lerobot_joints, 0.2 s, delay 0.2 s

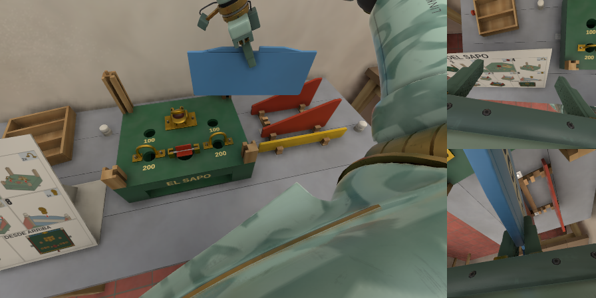R joints 117 48 -113 85 -136 138 -76, 473 -388 298, -23 -33 -91, 83 -56 0, 9. L joints 106 46 -67 108 133 -132 -109, 485 221 431, 43 -2 -90, -54 -80 -25, 110. Torso joints 405. Base. Head -34 54. Camera 106 -41 569, 48 -33 -81, -57 -82 0
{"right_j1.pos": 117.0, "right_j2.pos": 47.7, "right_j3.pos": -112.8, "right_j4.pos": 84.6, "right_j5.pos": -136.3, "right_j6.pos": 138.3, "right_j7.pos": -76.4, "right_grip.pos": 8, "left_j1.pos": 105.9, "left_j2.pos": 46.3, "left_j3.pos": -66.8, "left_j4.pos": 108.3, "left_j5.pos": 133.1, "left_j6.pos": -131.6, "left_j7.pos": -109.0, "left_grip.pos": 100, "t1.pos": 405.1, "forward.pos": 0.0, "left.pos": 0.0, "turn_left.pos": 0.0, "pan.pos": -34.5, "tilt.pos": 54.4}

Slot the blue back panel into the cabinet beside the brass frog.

{"right_j1.pos": 117.0, "right_j2.pos": 47.9, "right_j3.pos": -112.8, "right_j4.pos": 84.7, "right_j5.pos": -136.3, "right_j6.pos": 138.3, "right_j7.pos": -76.5, "right_grip.pos": 0, "left_j1.pos": 106.1, "left_j2.pos": 46.2, "left_j3.pos": -67.0, "left_j4.pos": 108.4, "left_j5.pos": 133.2, "left_j6.pos": -131.6, "left_j7.pos": -108.7, "left_grip.pos": 100, "t1.pos": 405.2, "forward.pos": 23.5, "left.pos": 38.7, "turn_left.pos": -1.7, "pan.pos": -34.4, "tilt.pos": 54.4}
